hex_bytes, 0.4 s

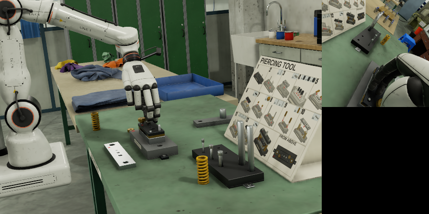R -73 377 1396, 0 100 0, 31 0 -95, 37, tips 22 37 177, 34 95 178, 9 96 177, -14 57 94, -30 55 84. Base. Camera 469, -2 24 97, 100 9 0

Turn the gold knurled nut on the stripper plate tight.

6F4734808800800800CE8800800800800800800800800800800800800800800800800800800
